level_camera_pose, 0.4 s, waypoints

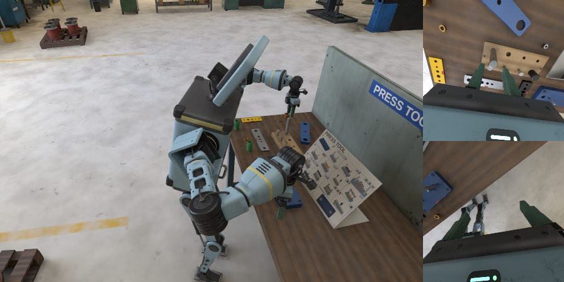R 250 771 653, 0 100 0, -23 1 -97, 110. L 502 896 1494, 0 100 -1, 16 -1 -99, 39. Base. Camera 1087, 0 60 80, 100 0 0
R562693413500600500477501403110 L626724624500600499516499401039 B500500500

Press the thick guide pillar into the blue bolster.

L626727624500600500516500401039
